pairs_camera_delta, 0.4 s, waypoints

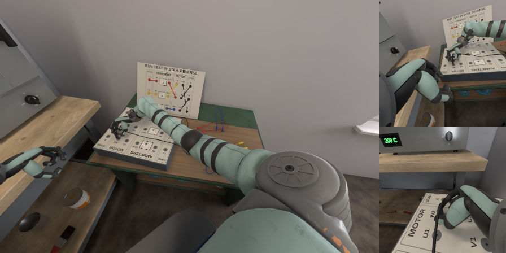R -344 44 596, -31 95 5, -93 -31 22, 2, tips 15 28 90, 16 48 92, 6 38 53. L -370 113 372, 37 51 78, 29 73 -61, 12, tips 14 -22 90, 14 -57 92, 6 -37 62. Base. Head -36 41. Camera 612, 9 -66 -75

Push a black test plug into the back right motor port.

R: position x=+2 y=+9 z=+9 rotation rx=+0.0 ry=+0.1 rz=-0.3 grip=-2 thumb thumb_x=+2 thumb_y=+19 thumb_z=-11 index index_x=+4 index_y=-18 index_z=-13 middle middle_x=+0 middle_y=+0 middle_z=+0 | L: position x=+0 y=+0 z=+0 rotation rx=+0.0 ry=-0.1 rz=+0.1 grip=-1 thumb thumb_x=+0 thumb_y=-1 thumb_z=+0 index index_x=+0 index_y=+0 index_z=+0 middle middle_x=+0 middle_y=-1 middle_z=+0 | head pan=+0.1 tilt=+0.0
